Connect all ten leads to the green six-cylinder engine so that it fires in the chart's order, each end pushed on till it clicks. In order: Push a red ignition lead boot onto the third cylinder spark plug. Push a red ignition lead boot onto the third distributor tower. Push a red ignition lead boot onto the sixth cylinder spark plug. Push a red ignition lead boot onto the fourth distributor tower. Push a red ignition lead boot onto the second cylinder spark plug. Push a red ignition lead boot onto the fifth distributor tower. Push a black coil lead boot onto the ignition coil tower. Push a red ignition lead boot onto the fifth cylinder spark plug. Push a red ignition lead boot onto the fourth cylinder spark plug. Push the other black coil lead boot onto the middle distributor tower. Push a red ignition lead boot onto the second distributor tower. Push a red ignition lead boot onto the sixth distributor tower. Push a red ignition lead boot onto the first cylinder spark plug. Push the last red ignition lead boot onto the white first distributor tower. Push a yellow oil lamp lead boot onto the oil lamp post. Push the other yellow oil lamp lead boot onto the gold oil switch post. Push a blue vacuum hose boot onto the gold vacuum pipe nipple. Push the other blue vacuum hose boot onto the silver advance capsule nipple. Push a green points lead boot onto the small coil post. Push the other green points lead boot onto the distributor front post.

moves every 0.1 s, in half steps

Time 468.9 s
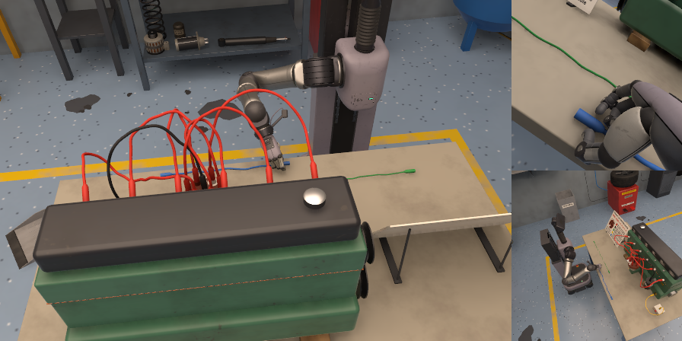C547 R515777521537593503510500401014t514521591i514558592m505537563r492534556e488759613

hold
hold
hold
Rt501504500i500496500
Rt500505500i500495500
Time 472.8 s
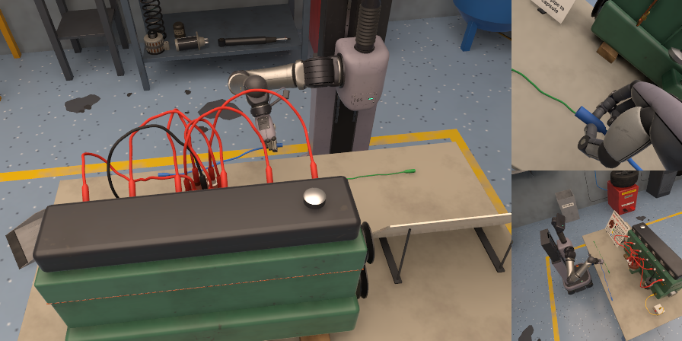C547 R508750514524597504502503400003t515527590i515547592m506538553r492536547e480746597

R514370499503518535500
R529370513503518535500
R539370525503518535500t501509497i502492496
R544376529502518534500t501510496i502491495
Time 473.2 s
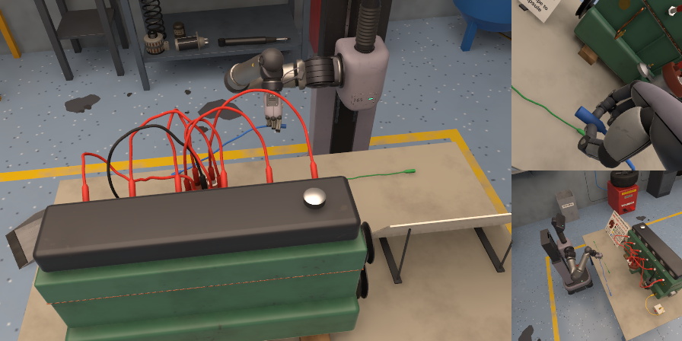C547 R511728515504600504490504401003t514527590i516547592m506538553r492536547e478734584

R535408524501514525500t501511495i502489494
Rt501512494i501488492
R510478507t502511495i501489493
Rt502507497i501493496m500500499r500501500
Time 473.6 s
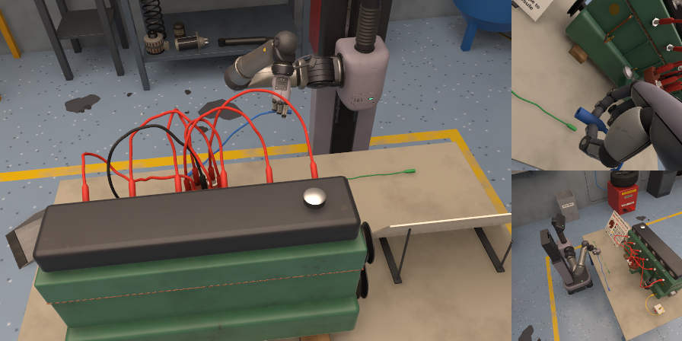C547 R514719517495600504485503401002t514528590i517547592m506538553r492536547e479725576

Rt502506498
hold
hold
hold
